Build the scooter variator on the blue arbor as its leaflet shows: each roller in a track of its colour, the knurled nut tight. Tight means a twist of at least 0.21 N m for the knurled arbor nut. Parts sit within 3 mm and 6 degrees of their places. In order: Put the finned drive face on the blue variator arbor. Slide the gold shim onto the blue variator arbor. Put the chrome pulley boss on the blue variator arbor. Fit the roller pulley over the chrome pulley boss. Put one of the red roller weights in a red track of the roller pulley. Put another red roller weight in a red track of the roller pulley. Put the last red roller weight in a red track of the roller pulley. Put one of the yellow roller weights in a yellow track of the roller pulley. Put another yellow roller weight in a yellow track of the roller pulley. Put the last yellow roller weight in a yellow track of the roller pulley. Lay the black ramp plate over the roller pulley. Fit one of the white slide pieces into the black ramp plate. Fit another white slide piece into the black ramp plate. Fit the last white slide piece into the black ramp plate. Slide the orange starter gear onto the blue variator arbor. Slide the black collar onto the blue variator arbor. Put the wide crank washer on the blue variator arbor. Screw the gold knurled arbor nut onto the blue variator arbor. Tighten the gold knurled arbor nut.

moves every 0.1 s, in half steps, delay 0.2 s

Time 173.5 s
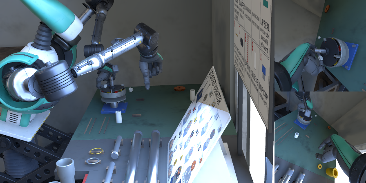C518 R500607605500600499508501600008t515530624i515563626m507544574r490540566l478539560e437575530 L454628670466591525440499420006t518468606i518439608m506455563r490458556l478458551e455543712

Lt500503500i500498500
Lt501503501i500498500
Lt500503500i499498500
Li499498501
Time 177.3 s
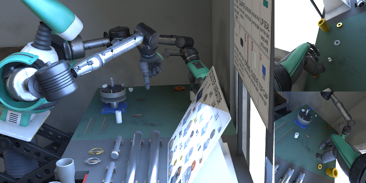C518 R500606605500600499508501600008t515530624i515563626m507544574r490540566l478539560e437575530 L548637647500600500453500588012t517472606i518434608m506456574r490460566l478461560e473588720

L489540495
L497526498
hold
hold
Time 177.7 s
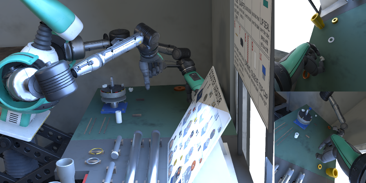C518 R500607605500600499508501600008t515530624i515563626m507544574r490540566l478539560e437575530 L545648645500600500452500587012t517472606i518434608m506456574r490460566l478461560e472591722

hold
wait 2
Lt500495500i500505500
hold
L497500500i500505500
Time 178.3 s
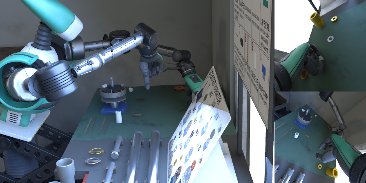C518 R500607605500600499508501600008t515530624i515563626m507544574r490540566l478539560e437575530 L545649645500600500452500587012t517472606i518434608m506456574r490460566l478461560e472592722

Li501505500
L500500500t500502500i500502499r500500499
Lt501499498i501504497m500500498r500500498l501499498
Lt501495497i501505496m500500497r500500497
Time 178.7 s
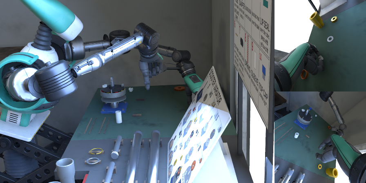C518 R500607605500600499508501600008t515530624i515563626m507544574r490540566l478539560e437575530 L545649645500600500452500587006t517468607i518438609m506456574r490460566l478461560e472592722

Li501504498m500500497r500500497l501499497
Lt500494498i501506498m500500497r500500497
Lt500495498m500500497r500500497l500500498
Lm500500497r500500497l500500498
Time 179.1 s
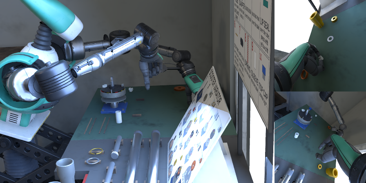C518 R500607605500600499508501600008t515530624i515563626m507544574r490540566l478539560e437575530 L545650645500600500452500587005t518468606i518439607m506456571r490460564l479460557e472592722

Lm500500497r500500497l500500498
hold
L494488501500502500500m500500497r500499497l500499498
L489470502500508500500
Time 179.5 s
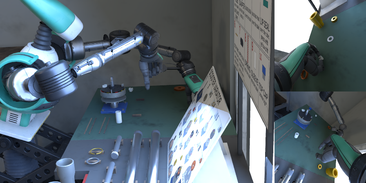C518 R500607605500600499508501600008t515530624i515563626m507544574r490540566l478539560e437575530 L545650645500600500452500587005t518468606i518439608m506456567r490460560l479460554e472592722

L472460505500522500500m500500497l500499498
L445462505500540500500m500499498r500499499
L425464508500554500500e488494531
L414464510502564501500
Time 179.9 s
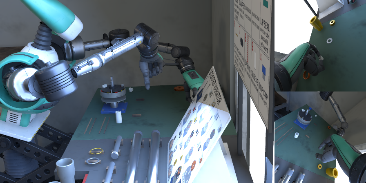C518 R500607604500600499508501600008t515530624i515563626m507544574r490540566l478539560e437575530 L542644646500600500459500591005t518468606i518439608m506456564r490459557l478459552e472591724

L410462509502568501500r499499499
L407462510500568503500
L407462510500568503500e495494511
L407462510500568503500e497488505
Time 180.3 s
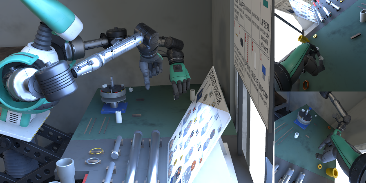C518 R500607605500600499508501600008t515530624i515563626m507544574r490540566l478539560e437575530 L525636647501600500502500600006t518468606i518439608m506455563r490458557l478459551e469590730

L408462508502570501500e500490500
L408462508502570501500e501490496
L409464511502568504500e503492492
L409460511502568504500e504488491
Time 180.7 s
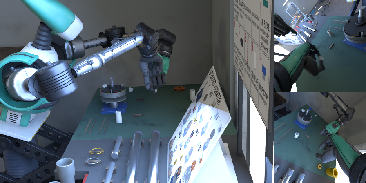C518 R500606605500600499508501600008t515530624i515563626m507544574r490540566l478539560e437575530 L505628649502600500551500586006t518468606i518439608m506455563r490458556l478459551e467588733

L407464510502568501500e507490487
L408462508502570501500e506488485
L408462508503568502500e508484479
L408466508503566502500e509486477
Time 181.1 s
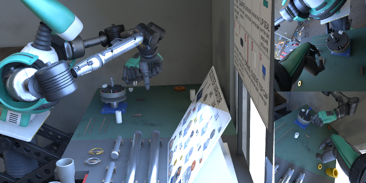C518 R500607605500600499508501600008t515530624i515563626m507544574r490540566l478539560e437575530 L485620652501600499586499550006t518468606i518439608m506455563r490458556l478459551e468586732

L427488506502556501500e508496481
L453522503502536501500e506510492
L476542503500518503500e504522498
L490538503e502518501
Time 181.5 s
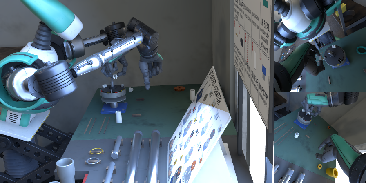C518 R500607604500600499508501600008t515530624i515563626m507544574r490540566l478539560e437575530 L467614653501600499600499505006t518468606i518439608m506455563r490458556l478459551e469584728

L497522500502502501500
L498508499
L498502499500500500500
L500500500
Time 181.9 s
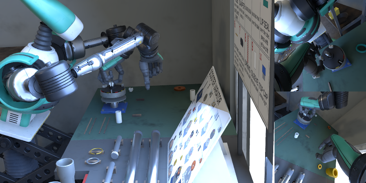C518 R500607605500600499508501600008t515530624i515563626m507544574r490540566l478539560e437575530 L464621654500600500600500497006t518468606i518439608m506455563r490458556l478459551e470587728

hold
hold
hold
L500502497494502501500
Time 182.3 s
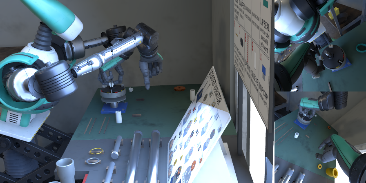C518 R500607605500600499508501600008t515530624i515563626m507544574r490540566l478539560e437575530 L464622654500600500600500497006t518468606i518439608m506455563r490458556l478459551e470587728

L498506496489502505500
L498508496489502505500
L498510496490502503500
L500512497
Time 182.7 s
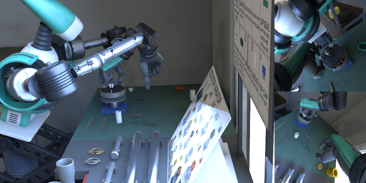C518 R500607605500600499508501600008t515530624i515563626m507544574r490540566l478539560e437575530 L463623653498600495600502496006t518468606i518439608m506455563r490458556l478459551e470588728

L500510500
hold
hold
L498500499
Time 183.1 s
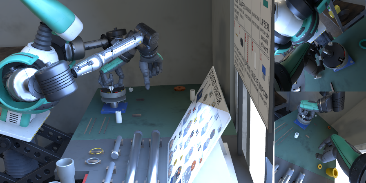C518 R500607605500600499508501600008t515530624i515563626m507544574r490540566l478539560e437575530 L463625652497600492600502495006t518468606i518439608m506455563r490458556l478459551e469591729

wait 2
L500504500
L501508498503500500500
L500510497506500499500
L498508499508500499500
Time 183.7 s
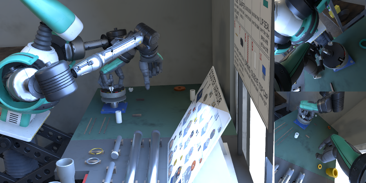C518 R500607605500600499508501600008t515530624i515563626m507544574r490540566l478539560e437575530 L463626652497600492600502495006t518468606i518439608m506455563r490458556l478459551e469591729

L500508500508500499500
L500506500507500500500
hold
hold
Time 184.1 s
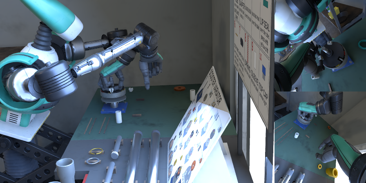C518 R500606604500600499508501600008t515530624i515563626m507544574r490540566l478539560e437575530 L463627652498600498600502495005t518467606i518439608m506455563r490458556l478459551e470591727

L500496500
L499488502
L499480502
L500478500
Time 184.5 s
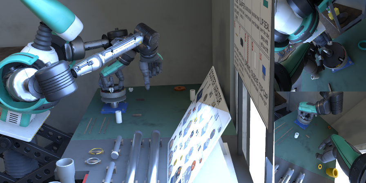C518 R500607605500600499508501600008t515530624i515563626m507544574r490540566l478539560e437575530 L463626652498600499600502495005t518468606i518439608m506455563r490458556l478459551e471591726

L498480499e498484499
L498486499
L500492500
hold
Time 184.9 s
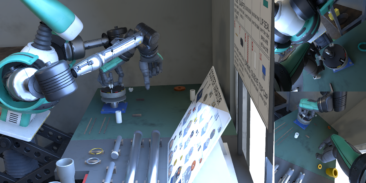C518 R500606605500600499508501600008t515530624i515563626m507544574r490540566l478539560e437575530 L463622652498600499600502495005t518468606i518439608m506455563r490458556l478459551e470588726

hold
hold
hold
L499502502494500501500
L499504502488498503500
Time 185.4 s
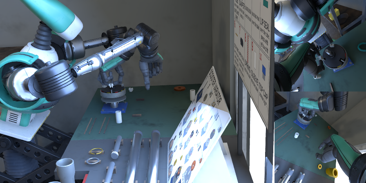C518 R500607605500600499508501600008t515530624i515563626m507544574r490540566l478539560e437575530 L463622652498600499600502495005t518468606i518439608m506455563r490458556l478459551e470588726

L500508503486498502500
L500510503489500502500
L500512500493500503500
L498512499
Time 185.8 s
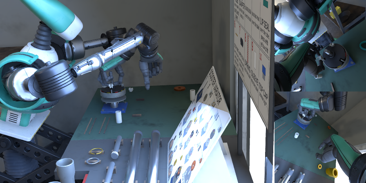C518 R500607605500600499508501600008t515530624i515563626m507544574r490540566l478539560e437575530 L463623652496600492600503496005t518468606i518439608m506455563r490458556l478459551e469590729

hold
hold
hold
L500504500
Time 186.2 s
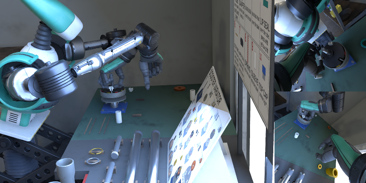C518 R500607605500600499508501600008t515530624i515563626m507544574r490540566l478539560e437575530 L463625652495599489600504496005t518468606i518439608m506455563r490458556l478459551e469592730

L500508497503500500500
L500510497506500499500
L500508500508500499500
L500506500508500499500
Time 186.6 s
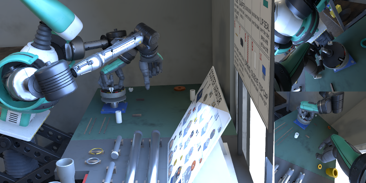C518 R500607605500600499508501600008t515530624i515563626m507544574r490540566l478539560e437575530 L463626652495599490600504496005t518468606i518439608m506455563r490458556l478459551e469592730

L500504500507500500500
hold
L498502499
hold
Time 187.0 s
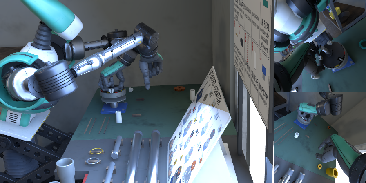C518 R500607605500600499508501600008t515530624i515563626m507544574r490540566l478539560e437575530 L463628652496600496600504496005t518468606i518439608m506455563r490458556l478459551e470592728

hold
L500498500t500497499i501506498
Lt500499499i500502499
Lt500501500i500499500
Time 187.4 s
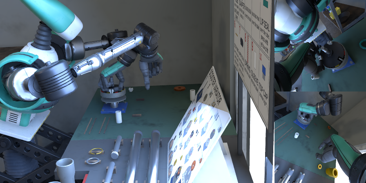C518 R500607605500600499508501600008t515530624i515563626m507544574r490540566l478539560e437575530 L463628652495600496600504496005t518468606i518439608m506455563r490458556l478459551e470592728

Lt500502500i500498500
Lt500503501i500498500
Lt500503500i500498500
hold
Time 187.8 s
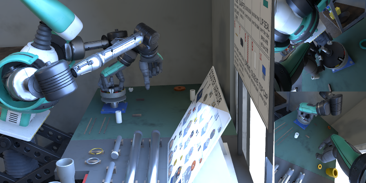C518 R500607605500600499508501600008t515530624i515563626m507544574r490540566l478539560e437575530 L463628652495600496600504496008t518469606i518437608m506455563r490458556l478459551e470592728

Lt500500499
L500496500
L500480500
L498460499500498500500t500501500i500498499m500501504r500502502l500501502e501476498
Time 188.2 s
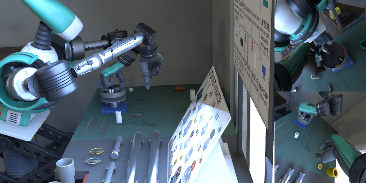C518 R500607605500600499508501600008t515530624i515563626m507544574r490540566l478539560e437575530 L463628652495600496600504496011t518471606i518436608m506455563r490458556l478459551e470592728

L500438497503492500500t500502501m500502507r500502506l500501503
L503428500504482501500i499498500m500502507
L509442526508460503500m500500506l501501505
L516464556510440503500m500499504r500500502e459482574
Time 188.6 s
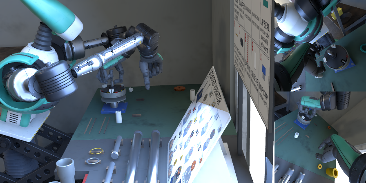C518 R500607605500600499508501600008t515530624i515563626m507544574r490540566l478539560e437575530 L463617651496600497600504500012t518472606i518434607m506457568r490460560l478460554e470588727

L519476570512432504500m500499503r500500502l501501504e445486586
L519480573514430505500r500500502e439494584
L519484573514428505500r500500502e434498578
L520490571513430507500r500500502e431504571
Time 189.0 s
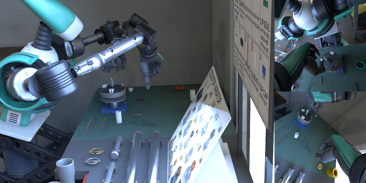C518 R500606605500600499508501600008t515530624i515563626m507544574r490540566l478539560e437575530 L467610663493600503590505544013t518473607i517433608m506456573r490460564l479461559e463583739

L521492570510430510500e431506561
L521500567508430513500e430514556
L521500567505430513500e428512549
L521500564505430513500e427510544
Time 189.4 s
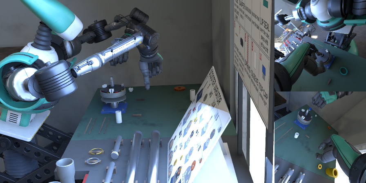C518 R500607605500600499508501600008t515530624i515563626m507544574r490540566l478539560e437575530 L471608679484598506554504584013t518473607i517433608m506456574r490460566l479461559e448584755

L519504563505430513500
L517516562505430513500
L517534559501430513500
L514552557498432513500
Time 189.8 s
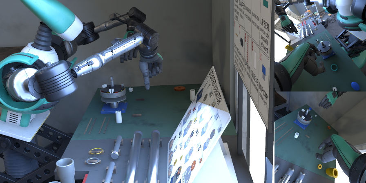C518 R500607605500600499508501600008t515530624i515563626m507544574r490540566l478539560e437575530 L475609693472596498502503600013t518473607i517433608m506456574r490460566l479461559e431587765

L512560558493432513500
L513562561492430511500
L513562561492430511500
L510560559492432511500
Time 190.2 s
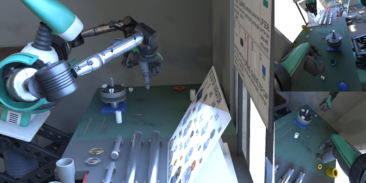C518 R500607605500600499508501600008t515530624i515563626m507544574r490540566l478539560e437575530 L478620705468592479451503587013t518473607i517433608m506456574r490460566l479461559e412592770

L507554552493440510500e427508495
L506544543494450508500
L505530531497466505500
L502520518498480503500
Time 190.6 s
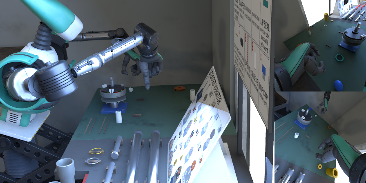C518 R500606605500600499508501600008t515530624i515563626m507544574r490540566l478539560e437575530 L481632716475588459416502554013t518473607i517433608m506456574r490460566l479461559e394593770

L503508507499490502500
hold
L500498500
hold
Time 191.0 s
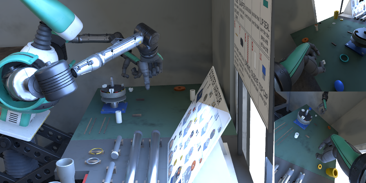C518 R500607605500600499508501600008t515530624i515563626m507544574r490540566l478539560e437575530 L481636719479586454409500542013t518473607i517433608m506456574r490460566l479461559e388593769

hold
L496518492
L492536487500502500500
L493546485
L493548485501502498500
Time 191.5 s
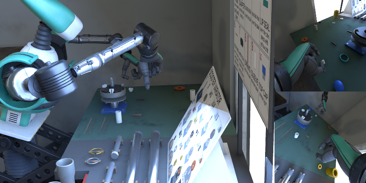C518 R500607605500600499508501600008t515530624i515563626m507544574r490540566l478539560e437575530 L481639718479586454409500542013t518473607i517433608m506456574r490460566l479461559e388593770

L496538492
L498524499
L500512500
hold
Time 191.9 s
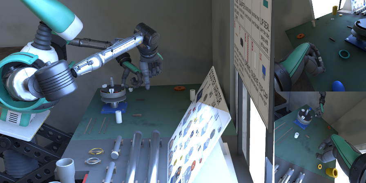C518 R500607605500600499508501600008t515530624i515563626m507544574r490540566l478539560e437575530 L480647716479587455410501543013t518473607i517433608m506456574r490460566l479461559e389593770

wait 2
Lt500495500i501505500
hold
Li501505500
Lt500498500i501505500
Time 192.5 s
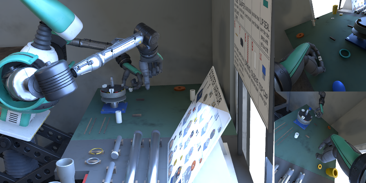C518 R500607605500600499508501600008t515530624i515563626m507544574r490540566l478539560e437575530 L480649716479587455410501543011t518472607i517434608m506456574r490460566l479461559e389593770

Lt500502499i500502499
Lt500499498i500503498m500500499r500500499l500500499
Lt500496497i500504497m500500497r500500497l501500497
hold
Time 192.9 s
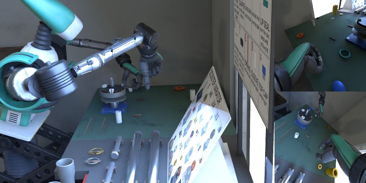C518 R500607605500600499508501600008t515530624i515563626m507544574r490540566l478539560e437575530 L480649716479587455410501543007t518469607i518439609m506456574r490460566l479461559e389593770

Lt500494498i501506497m500500497r500500497l501499497
Lm500500497r500500497
Li501507497m500500497l500500498
Lm500500497r500500497l500500498
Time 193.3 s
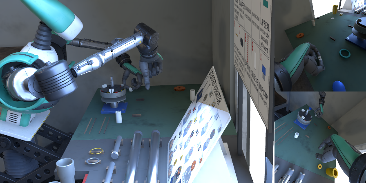C518 R500607605500600499508501600008t515530624i515563626m507544574r490540566l478539560e437575530 L480649716479587455410501543005t518468606i518439608m507456571r490460563l479461556e389593770

hold
R495500511 L501488496m500500497r500499497l500499498
R487500532 L504468488500502500500
R478498558 L514458463502508501500m500500497l500499498
